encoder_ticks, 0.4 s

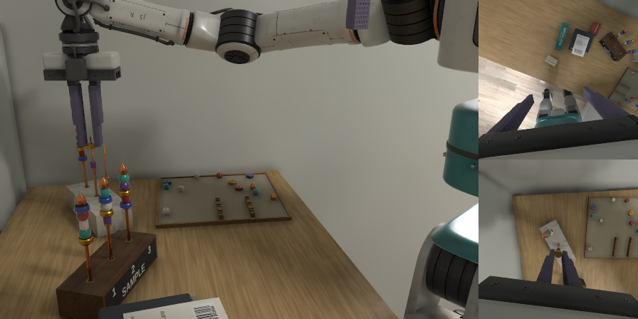R joints 57 67 -27 49 -121 105 -78, 412 -684 163, 0 0 -100, -75 66 0, 19. L joints 130 2 -92 77 -50 98 -103, 369 -51 403, 0 0 -100, 0 -100 0, 128. Torso joints 384. Base. Camera 770 158 416, -63 -71 -32, -75 66 0
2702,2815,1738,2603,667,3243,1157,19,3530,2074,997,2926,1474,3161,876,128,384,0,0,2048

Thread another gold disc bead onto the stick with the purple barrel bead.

2642,2818,1746,2609,698,3198,1166,34,3530,2074,997,2927,1474,3161,876,128,384,0,0,2048
